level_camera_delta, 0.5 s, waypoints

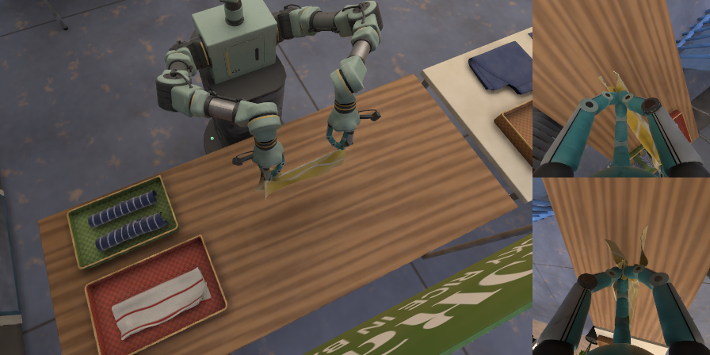R 17 881 363, 9 97 -23, 15 21 97, 4, tips 0 -7 148, 10 7 147, -8 7 147. L 251 883 468, 14 94 -32, 38 -35 -86, 0, tips 0 3 147, 3 -7 147, -8 -4 143. Base. Camera 1203, 0 93 37, 100 -1 0

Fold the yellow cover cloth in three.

R499500499500500500510t500520488i477486484m522485484 L499500499500500500514t500481488i479518482m515509490 B499338498
